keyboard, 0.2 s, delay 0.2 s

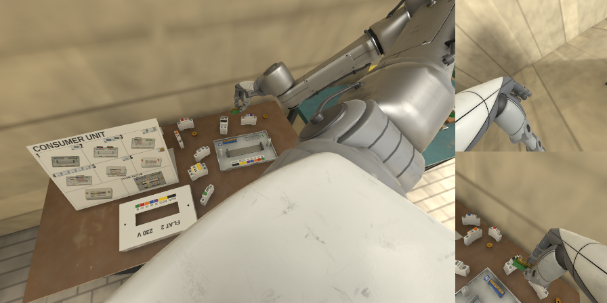R 48 540 548, -17 98 -5, -47 -3 88, 2, tips 16 38 134, 18 62 136, 7 49 68, -11 47 60. L -616 88 -200, -19 -7 98, 98 -7 19, 104, tips 9 10 133, 25 -112 135, 6 -113 135, -11 -113 131. Base. Head -43 58. Camera 759, 0 85 53, 100 0 0

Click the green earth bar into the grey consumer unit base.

R> d25 f36 s3 i1 e5 l2 x2 thumb 1 0 0
